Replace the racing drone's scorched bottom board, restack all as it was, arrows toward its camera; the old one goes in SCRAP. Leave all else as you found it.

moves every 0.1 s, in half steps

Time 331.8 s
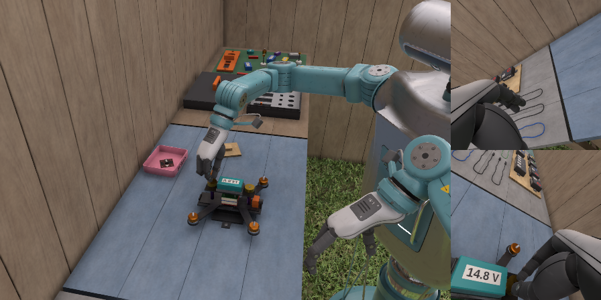C534 R490656452501600503444503417000t515538625i516556626m506543574e544616530 L549629361500600500597500525096t515512623i521394624m504394625e596608303

R500500498498398500500
R500500498498394500500
R502500498500388500500
R502500500500384500500
R502500500500392500500
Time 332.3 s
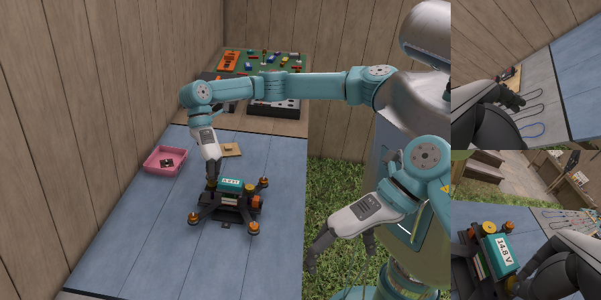C534 R491656452499600502538502408000t515538625i516556626m506544574e536618515 L549629361500600500597500525096t515512623i521394624m504394625e596608303

R502508498500432500500
R500516500500486500500
R498514502502550500500e519508549
R498512502502596500500e538508588
R499512504502614500500
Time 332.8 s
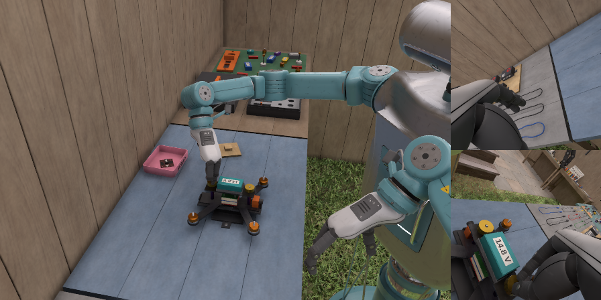C534 R490657452499600502514502401000t514538624i516557626m506544574e536618517 L549629361500600500597500525096t515512623i521394624m504394625e596609303

R499512504500614500500
R500512502498608500500i500498499e538490562
R500512502498602500500e526486542
R500512502498600500500t502499500e515492522
R502512502498600502500i501497499
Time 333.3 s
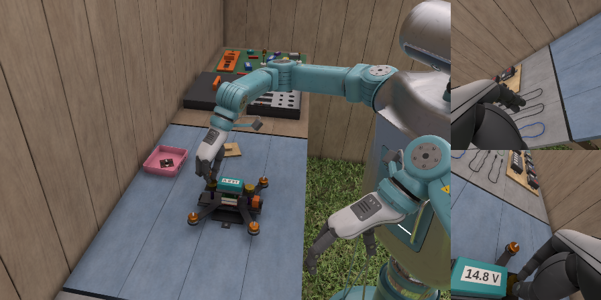C534 R490657452501600502428502431000t514538624i516557626m506544574e544615530 L549629361500600500597500525096t515512623i521394624m504394625e596608303

R502512502500604502500
R500512500500610502500t502499501i501496499
R500512500498618502500
R500512500498622502500t502499501e457514419
R502512500500616502500e460510413
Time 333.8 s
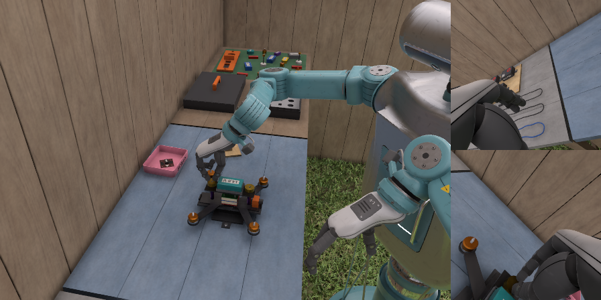C534 R490657453502600499404502526000t514537625i517556625m506544574e537617518 L549629361500600500597500525096t515512623i521394624m504394625e596609303

R502504500502574502500t503500500i500497499e474502440
R500496498502520502500
R500494498500456502500e513486536
R500496498500408500500t501500500i499500500
R500498500500384500500t499500500i500502501
